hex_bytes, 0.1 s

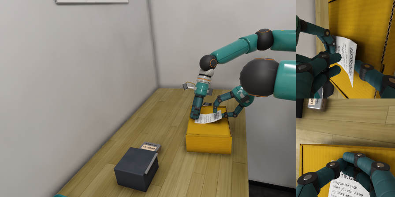R 150 427 758, -34 89 -30, 15 37 92, 0, tips 0 -6 145, 12 4 146, -12 1 143. L 246 406 733, -74 63 22, 61 78 -17, 18, tips 0 20 146, 12 -15 147, -12 -15 146. Base. Camera 522, -5 39 92, 99 13 0

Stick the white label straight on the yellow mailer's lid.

800800800800800800FEF8007F1803800800800800800800800800800800800800D96800800800800800800800800800800800800
